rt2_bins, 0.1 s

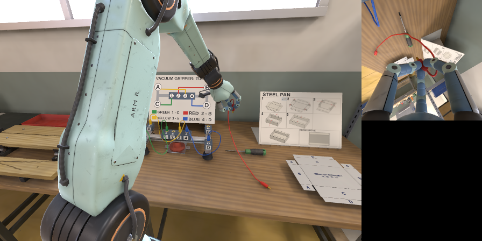R 549 -280 285, 37 -52 -77, 58 -51 63, 8, tips 0 -9 144, 13 4 146, -12 5 145. Base. Camera -146 -159 578, 87 14 -47, 14 -99 -3

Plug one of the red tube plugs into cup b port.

0 139 138 118 127 127 126 255 128 128 128 128 128 128 128 128 128 128 128 128
